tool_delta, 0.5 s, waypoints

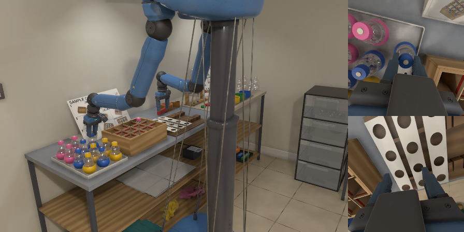R -92 589 1947, 0 100 0, 74 0 68, 68. L -500 627 1595, -21 97 15, 61 0 79, 31. Base. Camera 740, -1 32 95, 100 3 0

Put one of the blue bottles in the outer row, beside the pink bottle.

R500500500 L506500478500500500496 B500500500
